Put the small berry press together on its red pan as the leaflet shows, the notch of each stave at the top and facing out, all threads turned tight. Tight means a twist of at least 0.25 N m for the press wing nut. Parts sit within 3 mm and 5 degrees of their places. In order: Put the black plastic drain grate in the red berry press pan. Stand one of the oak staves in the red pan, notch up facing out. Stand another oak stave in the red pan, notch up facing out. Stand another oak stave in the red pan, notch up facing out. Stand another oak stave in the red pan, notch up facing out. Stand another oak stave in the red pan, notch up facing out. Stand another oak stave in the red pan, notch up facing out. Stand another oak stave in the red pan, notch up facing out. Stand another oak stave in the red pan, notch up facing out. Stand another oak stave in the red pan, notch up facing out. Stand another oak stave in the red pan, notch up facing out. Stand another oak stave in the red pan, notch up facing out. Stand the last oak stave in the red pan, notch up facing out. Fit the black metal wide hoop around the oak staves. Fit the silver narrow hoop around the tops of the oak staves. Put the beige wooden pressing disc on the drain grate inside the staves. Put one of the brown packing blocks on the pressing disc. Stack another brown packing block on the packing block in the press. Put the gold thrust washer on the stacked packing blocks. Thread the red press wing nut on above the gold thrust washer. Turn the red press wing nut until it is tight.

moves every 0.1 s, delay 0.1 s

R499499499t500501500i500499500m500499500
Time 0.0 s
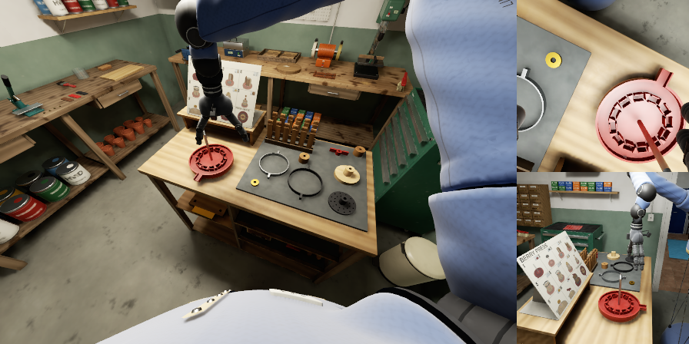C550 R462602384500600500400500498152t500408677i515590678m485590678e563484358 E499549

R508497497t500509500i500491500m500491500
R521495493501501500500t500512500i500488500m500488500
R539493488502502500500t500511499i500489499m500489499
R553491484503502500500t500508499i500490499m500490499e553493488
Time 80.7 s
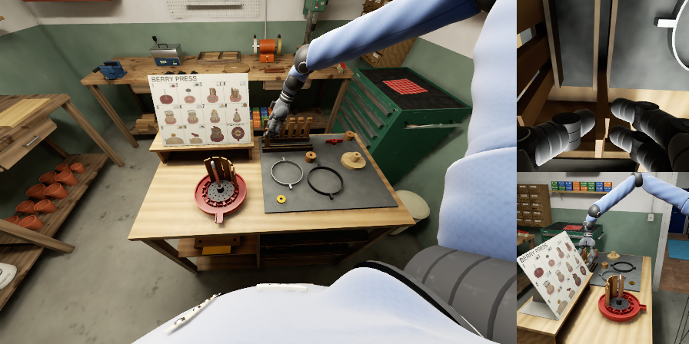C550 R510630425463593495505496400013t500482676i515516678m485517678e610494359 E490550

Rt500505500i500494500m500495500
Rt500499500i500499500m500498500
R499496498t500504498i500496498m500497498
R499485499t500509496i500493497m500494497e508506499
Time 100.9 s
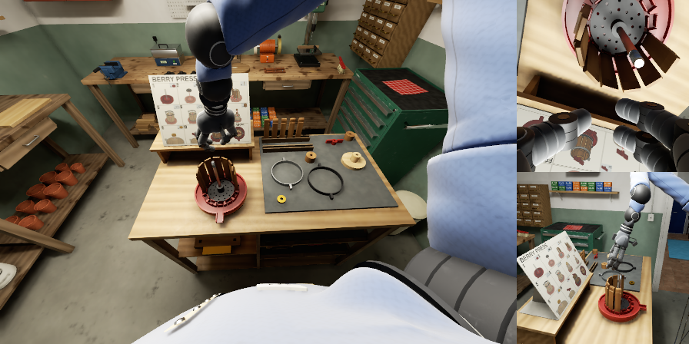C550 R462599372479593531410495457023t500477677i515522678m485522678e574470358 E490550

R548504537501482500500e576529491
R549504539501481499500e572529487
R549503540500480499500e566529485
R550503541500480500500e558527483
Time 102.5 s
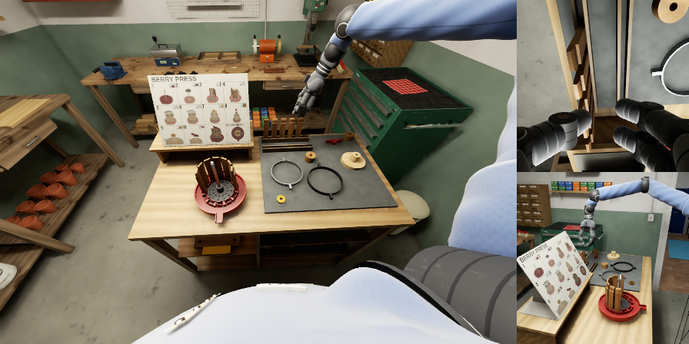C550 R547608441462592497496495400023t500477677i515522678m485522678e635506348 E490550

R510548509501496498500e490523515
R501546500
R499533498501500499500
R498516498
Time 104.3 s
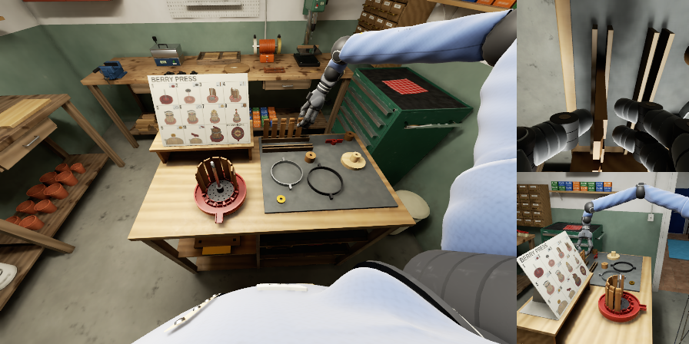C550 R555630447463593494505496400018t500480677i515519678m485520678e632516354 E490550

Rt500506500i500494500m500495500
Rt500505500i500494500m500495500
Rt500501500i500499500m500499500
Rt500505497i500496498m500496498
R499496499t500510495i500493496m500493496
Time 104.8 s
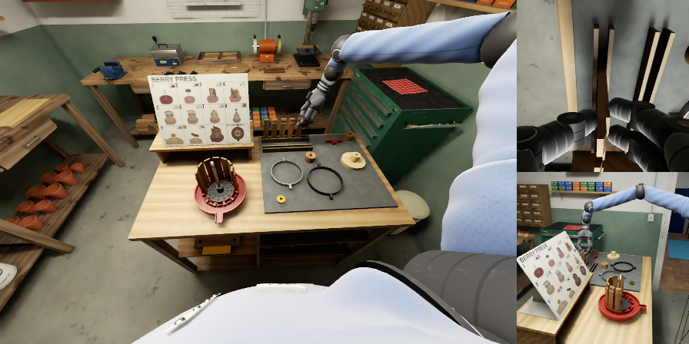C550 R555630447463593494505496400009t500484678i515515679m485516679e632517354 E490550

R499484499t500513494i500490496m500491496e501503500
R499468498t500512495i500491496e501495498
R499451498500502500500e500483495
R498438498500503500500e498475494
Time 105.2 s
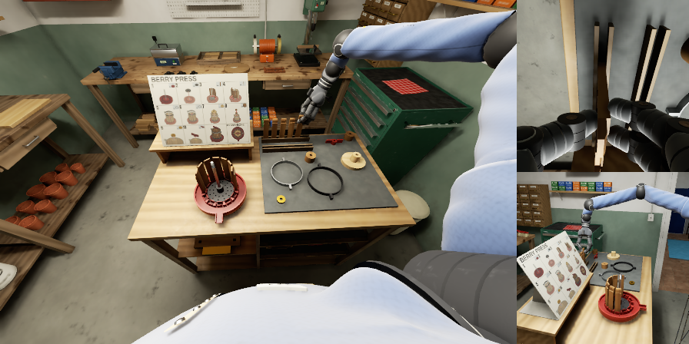C550 R555622447463593495504496400007t500485676i515514678m485515678e633514351 E490550

R499432498500504500500e497473493
R499431498500506500500e496472493
R496432496499507500500
R491434492499508500500
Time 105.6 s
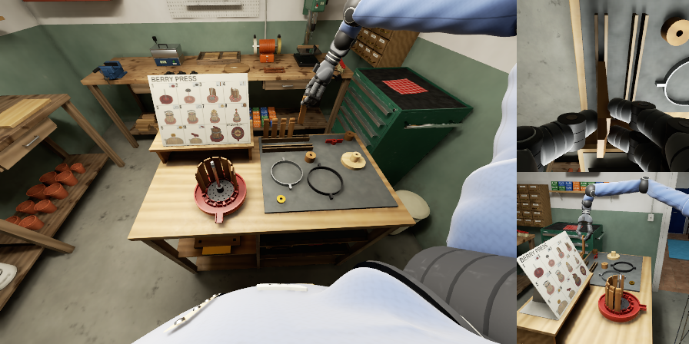C550 R555593447462593498497497400007t500485676i515514678m485515678e634501346 E490550

R479443482500509499500e499475489
R468455471500509499500e503480488
R458471461499510500500e507491490
R452485456499510501500e508501494
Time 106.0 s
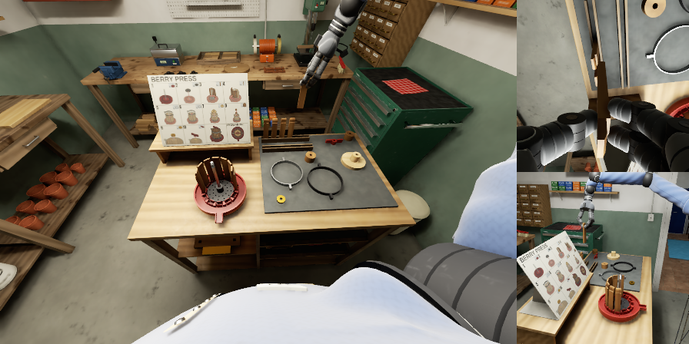C550 R545572438463593503483497402007t500485676i515514678m485515678e637493341 E490550

R450495455500509501500e506504497
R449498454500509500500e502503500
R448499453499509501500e497502503
R448499453499509501500e494500505
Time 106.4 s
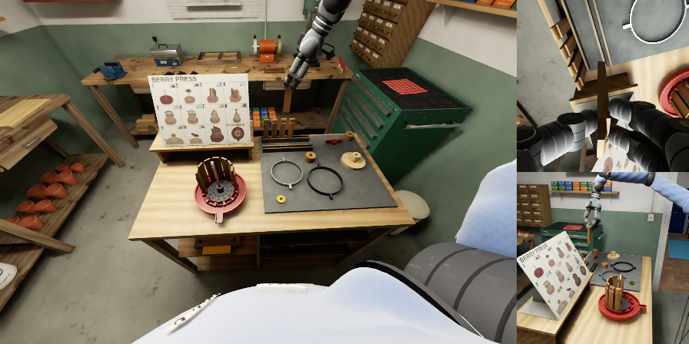C550 R526570422464593509470497405007t500485676i515514678m485515678e638493340 E490550

R449498453499509501500e489497508
R449498453499509501500e485495510
R448499453499509501500e479492512
R448499453500509501500e474490513
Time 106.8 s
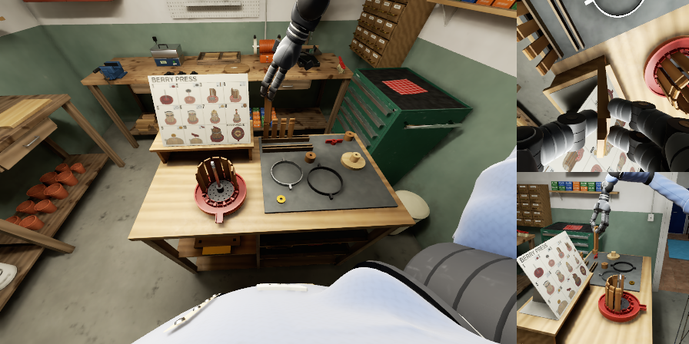C550 R505570403465593513457497410007t500485676i515514678m485515678e632491343 E490550

R449499454500509501500e469487514
R449499453499509501500e464485515
R449498453499509500500e458483516
R449499454499509500500e452481515
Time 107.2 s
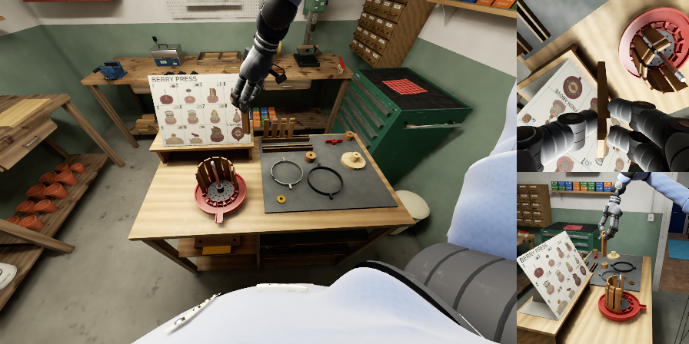C550 R483570384467593519444497417007t500485676i515514678m485515678e618483349 E490550

R449499453500509501500e448481513
R449499453500509501500e444480511
R449499453499508500500e439479508
R450499454499508500500e435479505
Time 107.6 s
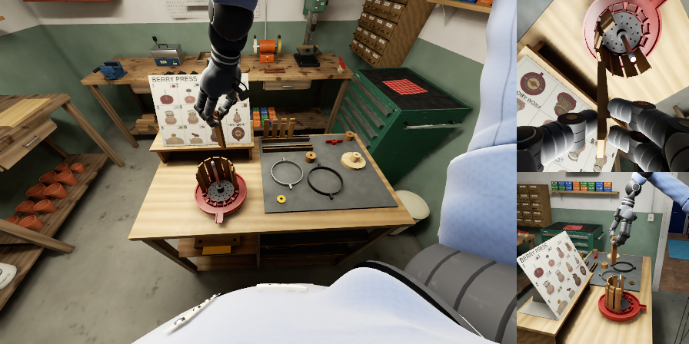C550 R462570365470592523433497426007t500485676i515514678m485515678e594473355 E490550

R450501454500508500500e433481502
R452506456500508500500e432485500
R466526468500507501500e444501506
R484548484500507501500e459519516
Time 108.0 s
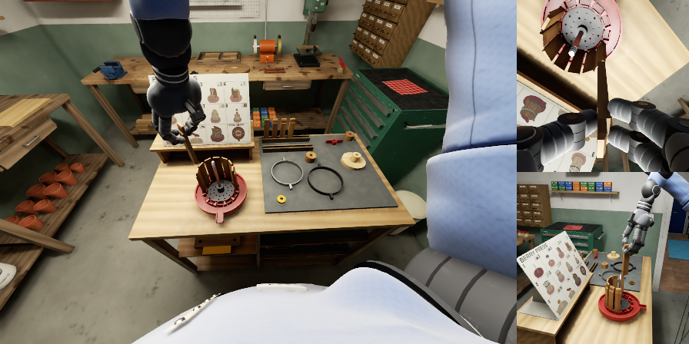C550 R439572344473592527424497436007t500485676i515514678m485515678e557463356 E490550

R499561497499506501500e473533522
R507565504499505501500e482540524
R509564505e488543524
R509561504e491544523
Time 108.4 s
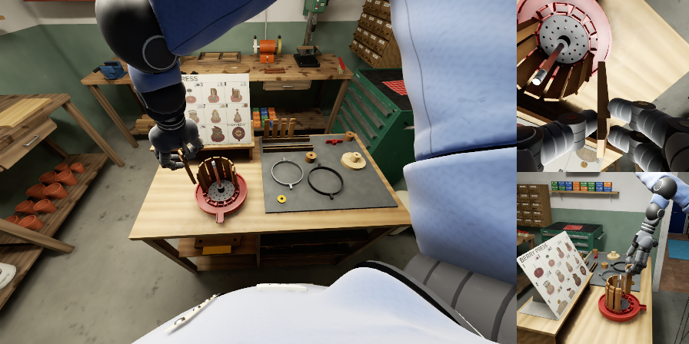C550 R439595343475593529419496442007t500485676i515514678m485515678e548474362 E490550

R506550502
R504536501
R502519500
hold
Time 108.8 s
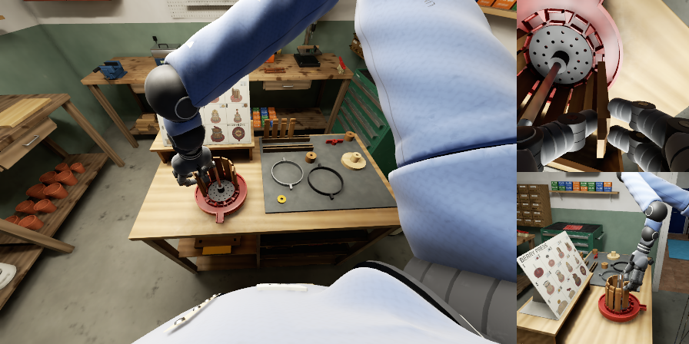C550 R441617345475592529418496442007t500485676i515514678m485515678e544489370 E490550

R500499499
hold
hold
R500500499
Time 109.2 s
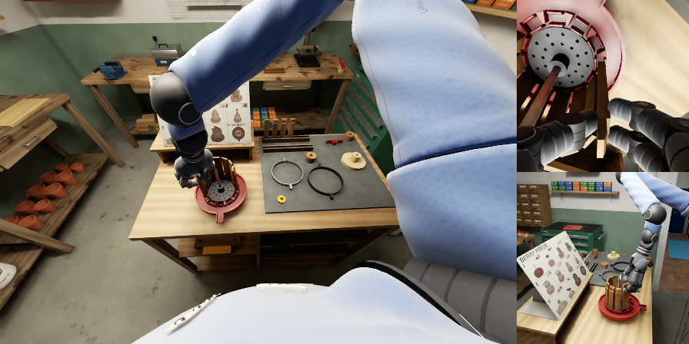C550 R442618345475592529419496442007t500485676i515514678m485515678e544490371 E490550

R501502500499501500500
R501503500
R500504499
R499504498
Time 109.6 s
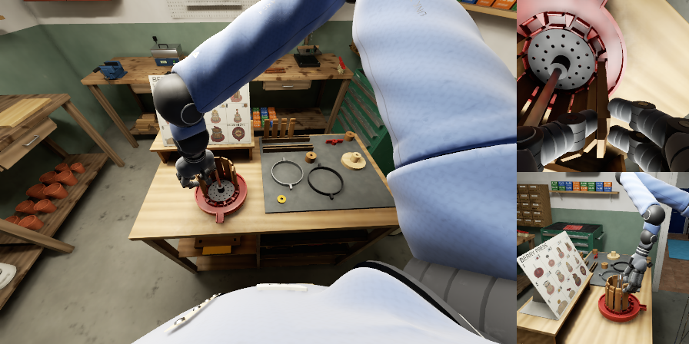C550 R442620345475593528418495443007t500485676i515514678m485515678e545491371 E490550

R499505498
R499505499
R500505499
R500505499
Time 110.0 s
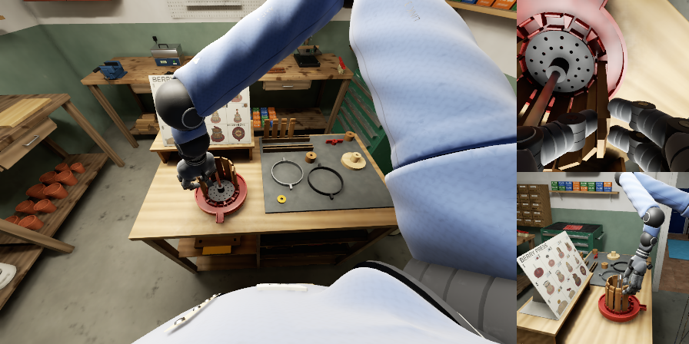C550 R442622345475593528418495443007t500485676i515514678m485515678e544493372 E490550

R500505499
R499504499
R499504499
R499505499
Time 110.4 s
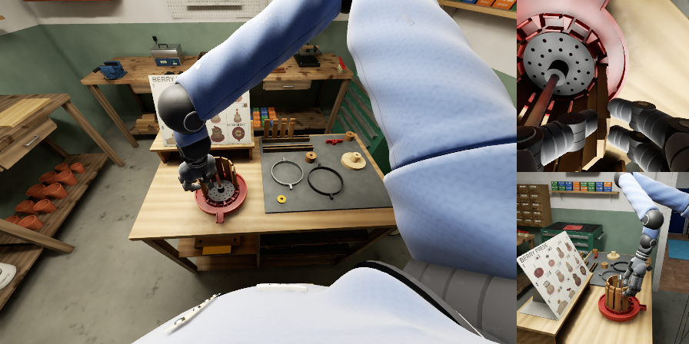C550 R442625345475593528418495443007t500485676i515514678m485515678e543496373 E490550

R500505499
R500503499e500501500
R499499499e502502501
hold
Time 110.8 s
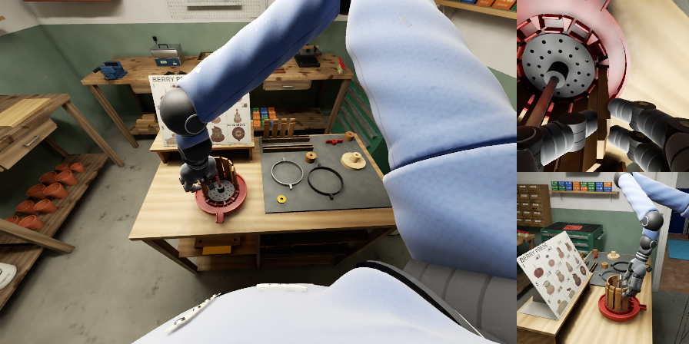C550 R442626345475593528418495443007t500485676i515514678m485515677e543496373 E490550

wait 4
Rt500506498i500495499m500496499
Rt500501500i500499500m500499500
Rt500499500i500501500m500501500
R499499499t500497500i500503500m500503500
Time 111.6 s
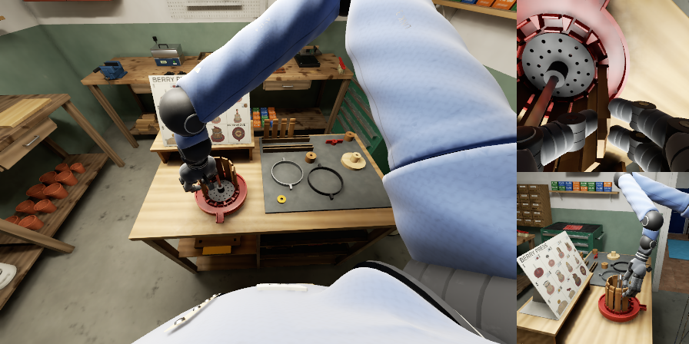C550 R442626345475593528418495443009t500484677i515515678m485516678e543497373 E490550

Rt500496500i500504500m500504500
Rt500494500i500506500m500506500
Rt500495500m500503500
Rm500502500
hold
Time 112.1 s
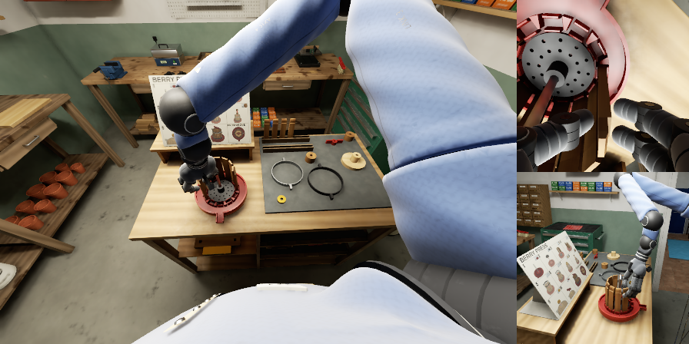C550 R442626345475593528418495443022t500477677i515522678m485521678e543497373 E490550

Rt500499500
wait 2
R500493498
R500481498
R499465499500499500500
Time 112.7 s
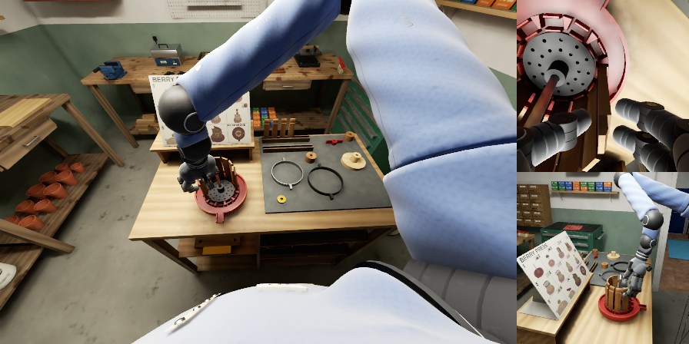C550 R442624345475593528418495443023t500477677i515522678m485522678e544496373 E490550

R499450499500497500500e521468486
R505445504500495499500
R516451516500491499500
R529467529500489500500
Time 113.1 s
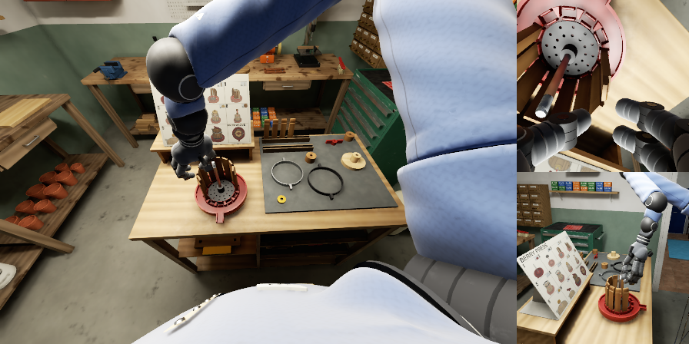C550 R446602349474593526423496436023t500477677i515522678m485522678e559482367 E490550

R539487539500489500500e580514497
R544500544500489500500e579523496
R544504545500488500500e576527493
R543503544500488500500e571527489
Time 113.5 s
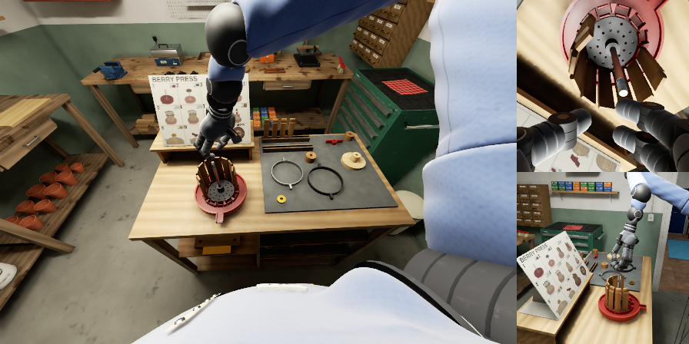C550 R461599364470593522433496426023t500477677i515522678m485522678e583487365 E490550

R543503543501488500500e566527486
R544502543501487500500e561525483
R544503544501487499500e553522483
R544503545501487499500e544519483
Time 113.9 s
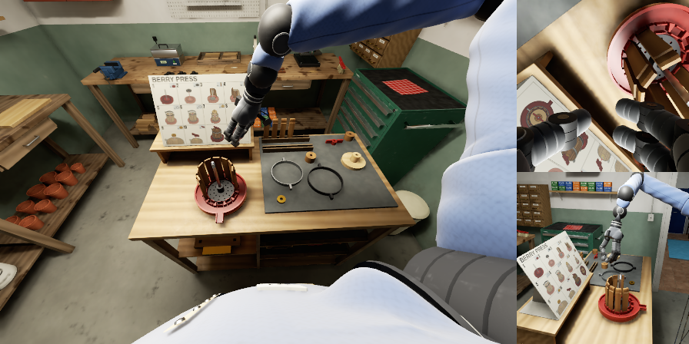C550 R480600383466593516449495414023t500477677i515522678m485522678e611497360 E490550

R544504544500487499500e538517484
R544503544500487500500e532514485
R544503544501487500500e526512487
R543502544501487500500e519509490
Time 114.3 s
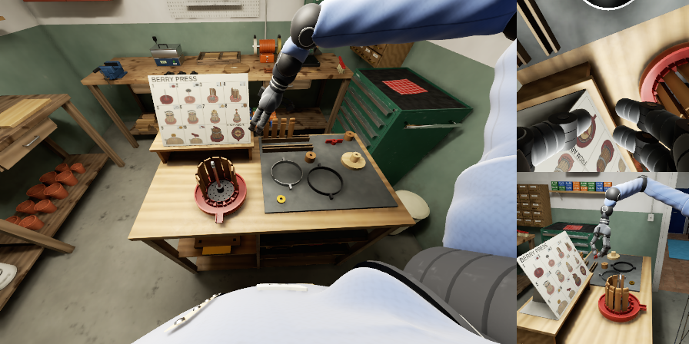C550 R499603402463593508467495406023t500477677i515522678m485522678e627504353 E490550

R544503544501488499500e512508494
R544502545501489499500e507506497
R543503544501489499500e503503499
R543503543501489499500e497500502
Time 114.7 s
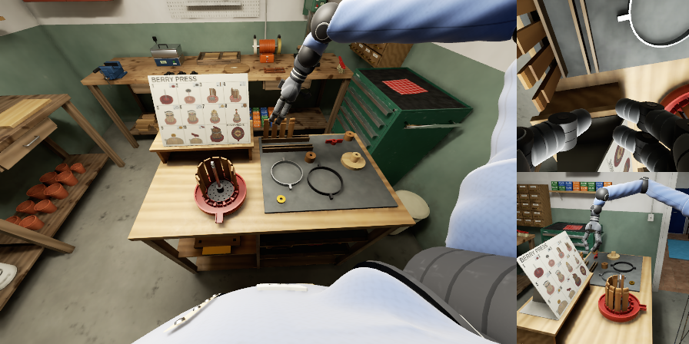C550 R521605424462593501486495401023t500477677i515522678m485522678e633506349 E490550

R544503544501490499500e493499505
R542507543501490499500e488500509
R539515540501491499500e484504513
R530528530501493499500e485511514
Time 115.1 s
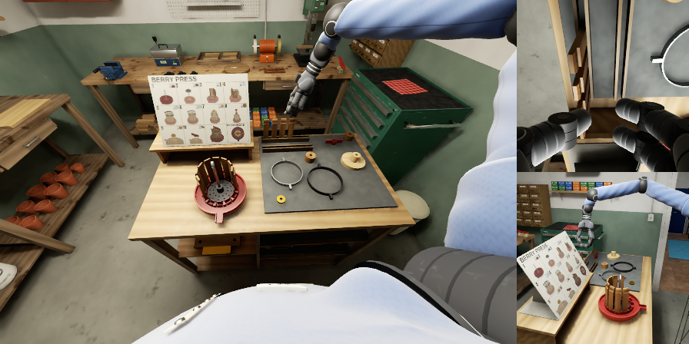C550 R537608440462593496500496400023t500477677i515522678m485522678e631506351 E490550

R515543515501496499500
R504547504
R499538499
R498523497
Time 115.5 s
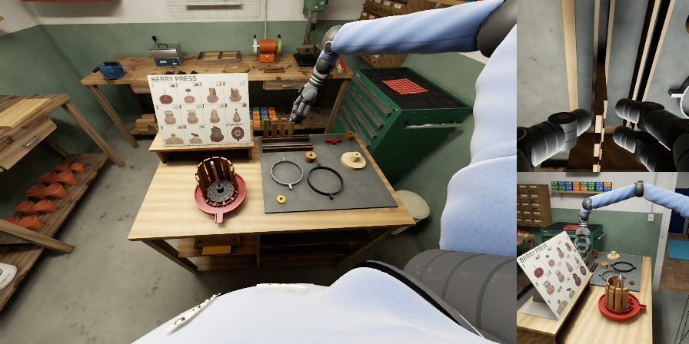C550 R544625447463593494506496400023t500477677i515522678m485522678e627512356 E490550

R498509497
hold
hold
hold
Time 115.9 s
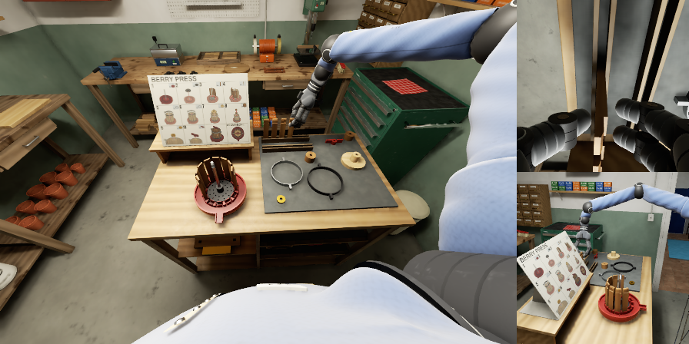C550 R544629446463593495505496400023t500477677i515522678m485522678e627516357 E490550

R498500499t500505500i500495500m500495500
R498501500
Rt500505500i500495500m500495500
Rt500505500i500495500m500495500
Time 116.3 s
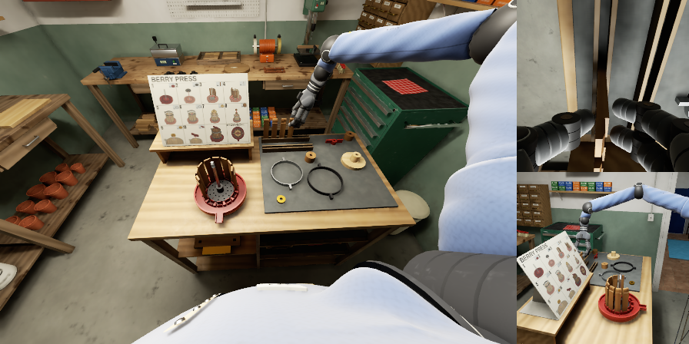C550 R543630447463593494505496400014t500481677i515518678m485517678e627516357 E490550

Rt500505500i500495500m500495500
Rt500505500i500495500m500495500
Rt500503499i500498499m500498499
R499496499t500507496i500495497m500495497
R499484499t500511495i500492496m500492496
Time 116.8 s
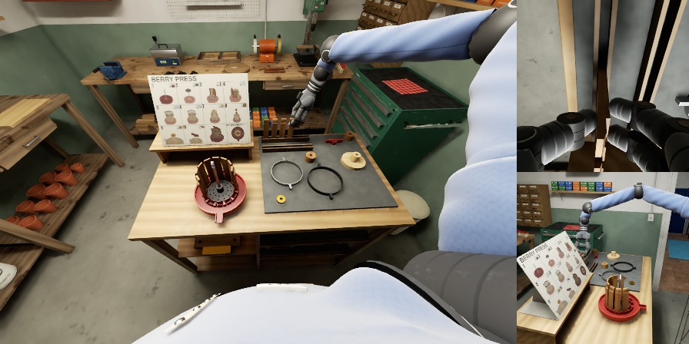C550 R543630447463593495505496400009t500484677i515515679m485515679e627516357 E490550

R499469498t500512494i500491496m500491496
R499451498500501500500e498478495
R499437498500502500500t500511496e497471493
R499431498500502500500i500491497e496469492
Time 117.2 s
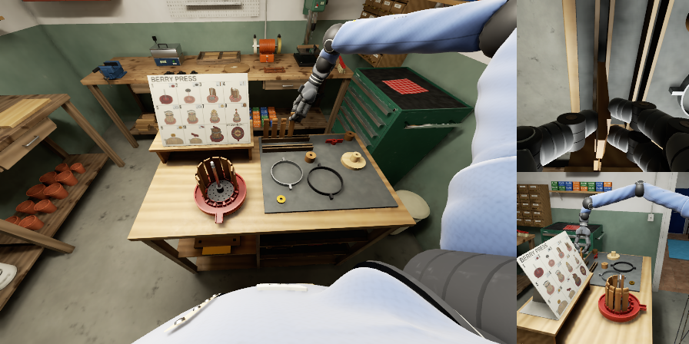C550 R543619446463593495505496400007t500485676i515515678m485514678e627511354 E490550

R498431498500503500500e494470492
R496431496500503500500
R491434490500504499500
R480445476499505499500
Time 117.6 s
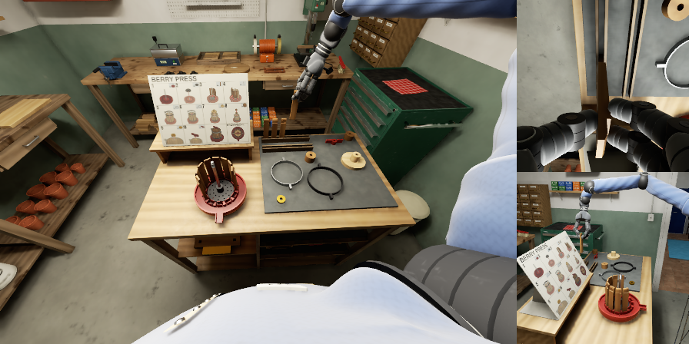C550 R543586446463593498500497400007t500485676i515515678m485514678e628494348 E490550

R469459463499505500500
R462477453499505500500e511494489
R458492449499505500500e511500492
R456500447499505500500e509505496
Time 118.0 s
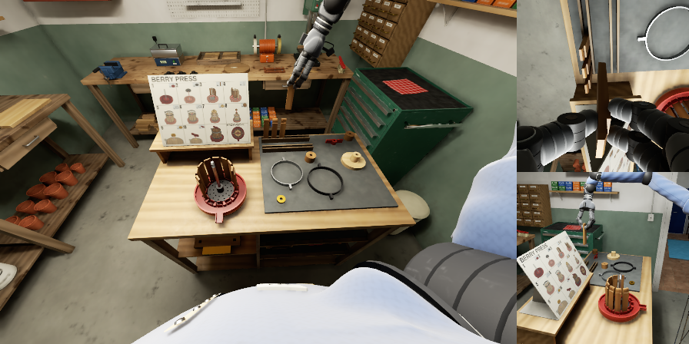C550 R529572430463593501491497400007t500485676i515515678m485514678e632490343 E490550

R456504447499505500500e506506499
R456504446499505501500e503505500
R455504445499504501500e498503503
R455504446500504501500e494502505
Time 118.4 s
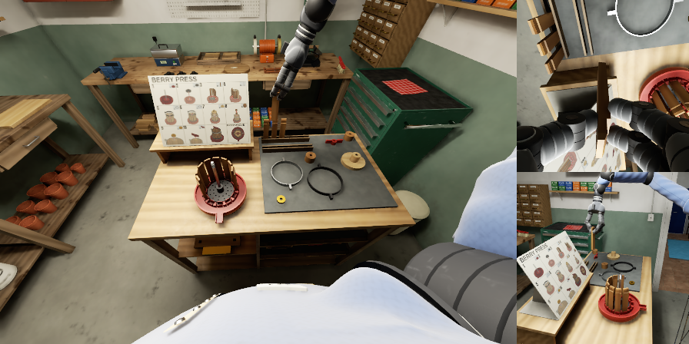C550 R513574411464593503484497401007t500485676i515515678m485514678e633491342 E490550

R455504446500505501500e490500508
R455504446499505501500e486498510
R455504446499504501500e481495511
R456505446499504501500e476494512
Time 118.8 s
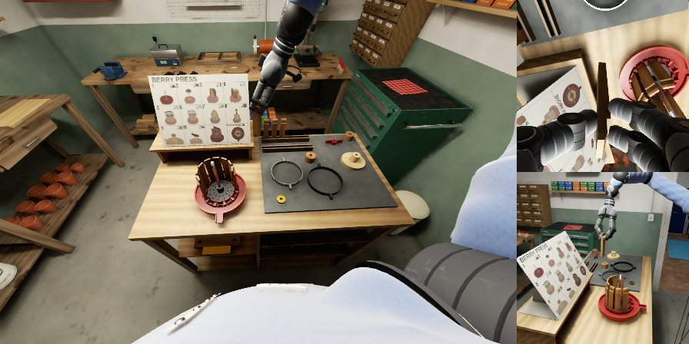C550 R492576386464593507476498403007t500485676i515515678m485514678e625488347 E490550

R456504446499505501500e471492514
R455504446499505501500e466490515
R455505446499504500500e460488516
R455505446499503500500e455486515
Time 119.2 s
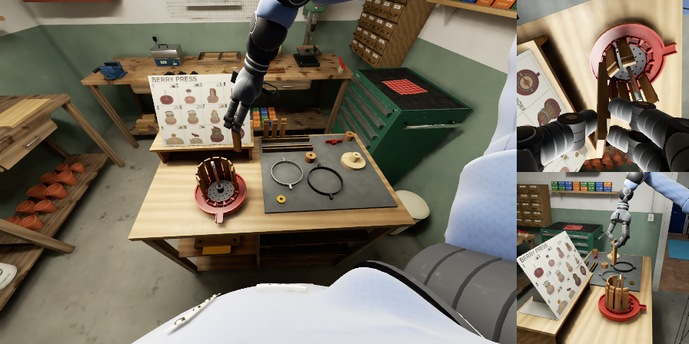C550 R476578366464593509470498405007t500485676i515515678m485514678e614483351 E490550

R456504446499504501500e450485513
R457504446500504501500e446484512
R457506447500503500500e440485511
R459514452499503500500e438491510
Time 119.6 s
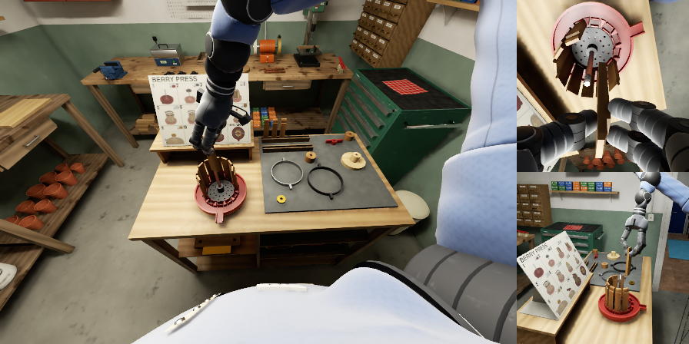C550 R456580341465593512463498407007t500485676i515515678m485514678e583473358 E490550

R465524461499504501500e442501512
R482541485e465521519
R500555509500501501500e489540524
R511560522e506551526
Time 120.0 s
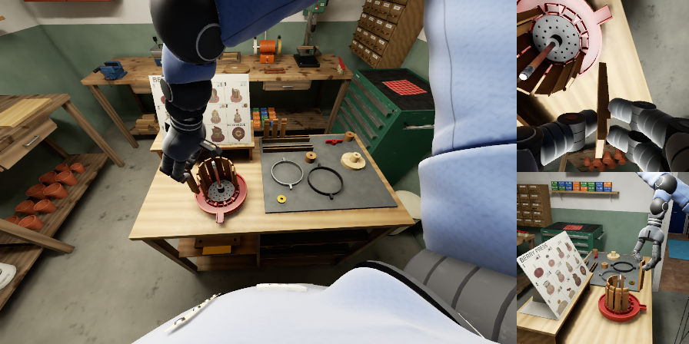C550 R445594331465593513459498409007t500485676i515515678m485514678e566479366 E490550

R512557523e510551523
R508546516
R504533509500501500500
R501516503
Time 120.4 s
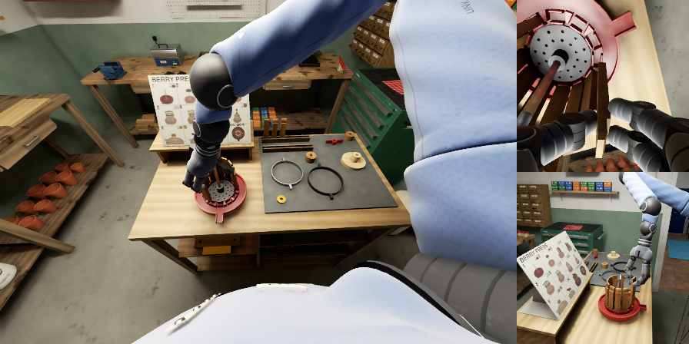C550 R448616338465593512459497409007t500485676i515515678m485514678e567495372 E490550

hold
hold
R500499500
hold
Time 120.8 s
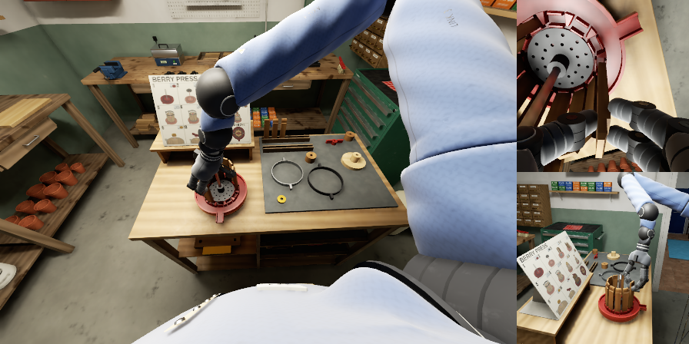C550 R449619339465593513458497409007t500485676i515515678m485514678e567497373 E490550

hold
hold
R499499499
hold
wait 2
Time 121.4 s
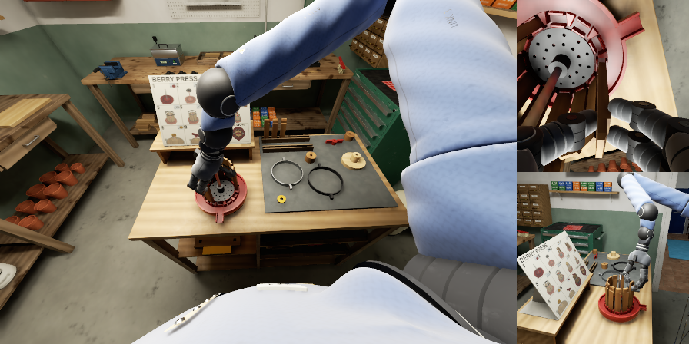C550 R449619339465593513458497409007t500485676i515515678m485514678e567497373 E490550

R500500499500499500500
R501502499500498500500
R501503499500498500500
R500504498
R499505498
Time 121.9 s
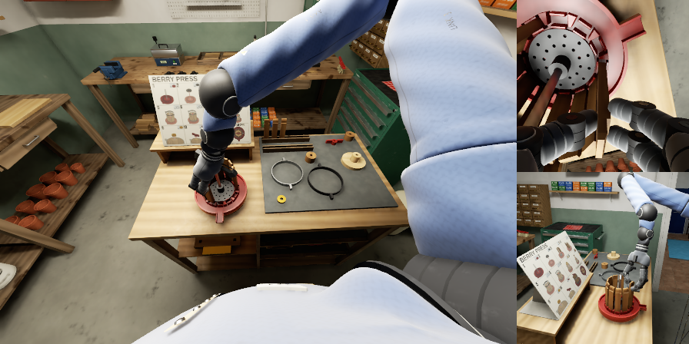C550 R449620340464593512460497408007t500485676i515515678m485514678e569498373 E490550

R499505499
R499505499
R500505499
R500505499
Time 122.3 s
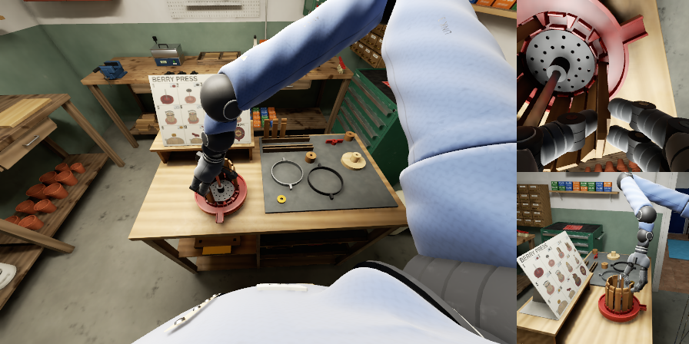C550 R449623339464593512460497408007t500485676i515515678m485514678e568501374 E490550

R499505499
R499505499e501503501
R499505499
R499504499
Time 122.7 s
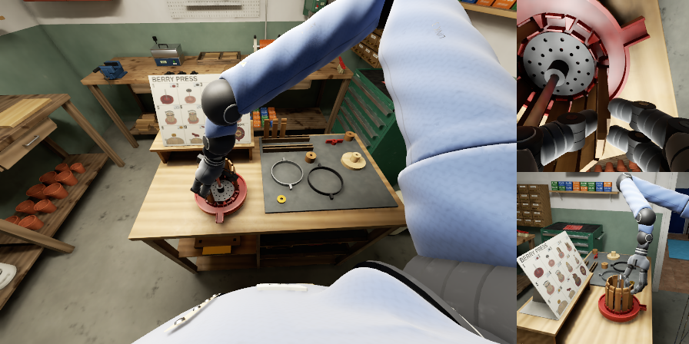C550 R450625340464593512460497408007t500485676i515515678m485514678e567502375 E490550

R499499499
hold
R499499499
hold
